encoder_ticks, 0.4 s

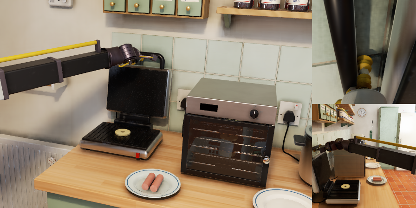R joints 77 96 173 183 57 -38 -163, 365 -943 342, 68 -68 -26, -35 1 -94, 40. Torso joints 715. Camera -1077 -229 638, 83 -46 -30, -47 -88 4
2928,3140,173,183,2691,1613,193,40,715

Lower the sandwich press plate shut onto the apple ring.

2936,3152,165,174,2686,1600,201,40,715
